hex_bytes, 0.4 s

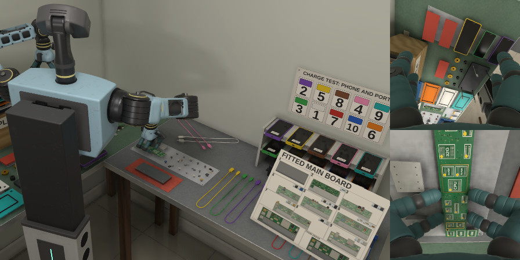R -133 1130 1577, -1 100 0, -57 -1 -82, 30, tips 19 -24 109, 19 23 109, -19 23 109, -19 -23 109. L -596 805 1637, 0 100 0, 97 0 -25, 112, tips 19 66 131, 19 -66 131, -19 -66 131, -19 66 131. Base. Camera 1982, 4 53 84, 100 -7 0

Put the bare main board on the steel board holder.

800800800800800800CC780083F7EF8007C07F68007BF7F68008417F6800800800800800800000800800800800800800800800800800800800800800800
